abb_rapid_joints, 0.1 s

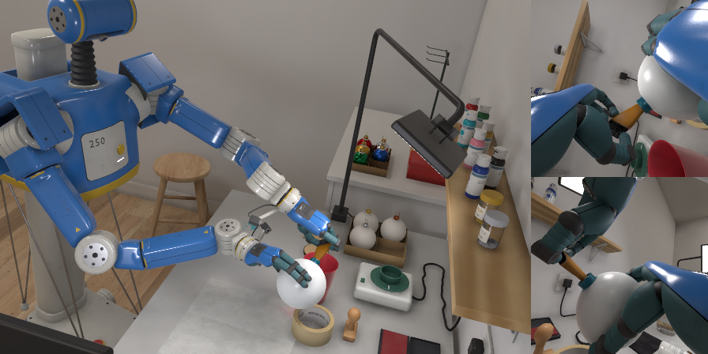R joints 39 5 -33 74 -59 -59 107, 763 -37 154, 87 5 -49, 44 -55 71, 96, tips 16 -18 120, 21 106 123, 4 105 126. L joints 68 23 -48 71 11 -74 32, 780 66 201, 38 40 -83, -92 26 -29, 20, tips 17 -22 107, 18 -70 108, 6 -45 63. Torso joints 534. Base. Camera 1113 -964 923, -40 79 -46, 86 50 11
T_ROB_R: MoveAbsJ [39.2,4.6,-32.7,74.4,-58.9,-59.3,107.0], vmax, fine, tool0;
T_ROB_R: g_MoveTo 96.0;
T_ROB_R: Set_thumb [16.2,-17.7,119.9];
T_ROB_R: Set_index [20.8,106.2,123.2];
T_ROB_R: Set_middle [3.9,104.7,125.9];
T_ROB_L: MoveAbsJ [68.2,22.9,-48.1,71.2,10.5,-74.1,32.1], vmax, fine, tool0;
T_ROB_L: g_MoveTo 20.2;
T_ROB_L: Set_thumb [16.8,-22.3,106.9];
T_ROB_L: Set_index [17.8,-70.3,107.6];
T_ROB_L: Set_middle [6.2,-44.7,62.5];
Set_torso [534.0];
Set_base [0.0,0.0,0.0];

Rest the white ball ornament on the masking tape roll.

T_ROB_R: MoveAbsJ [39.1,4.6,-32.5,74.8,-58.2,-58.8,106.9], vmax, fine, tool0;
T_ROB_R: g_MoveTo 93.1;
T_ROB_R: Set_thumb [13.2,-2.7,123.0];
T_ROB_R: Set_index [19.9,87.2,127.2];
T_ROB_R: Set_middle [5.6,91.6,127.4];
T_ROB_L: MoveAbsJ [68.8,24.1,-47.0,74.2,11.7,-76.8,31.2], vmax, fine, tool0;
T_ROB_L: g_MoveTo 31.4;
T_ROB_L: Set_thumb [13.9,-15.2,107.7];
T_ROB_L: Set_index [15.7,-79.1,107.7];
T_ROB_L: Set_middle [6.2,-43.7,68.5];
Set_base [-0.1,-0.2,0.0];
